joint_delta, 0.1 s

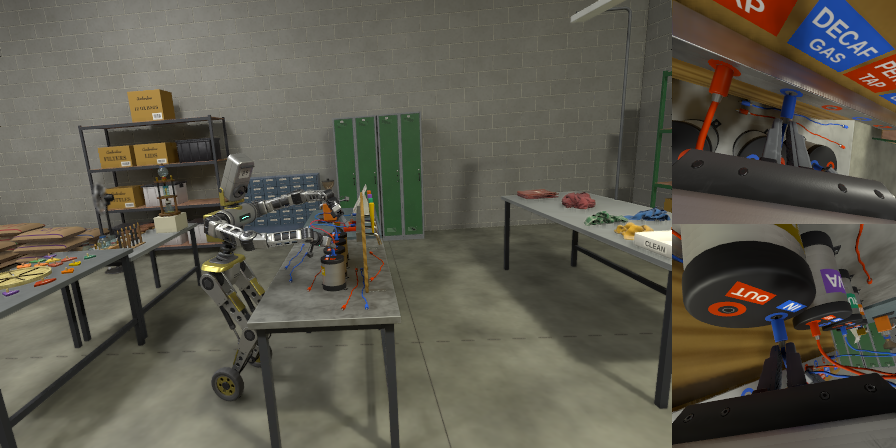R joints 77 22 -67 44 -59 60 -65, 666 -72 957, 29 82 -50, -94 34 0, 8. L joints 103 17 -97 52 -91 62 -122, 697 116 1027, 56 -14 -82, 26 -91 33, 8. Torso joints 349. Base. Camera 1360 -1930 1500, -33 92 -21, 94 32 -7

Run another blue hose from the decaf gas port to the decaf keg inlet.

R500500500501500499501501 L500500500500500500500501 B500500500
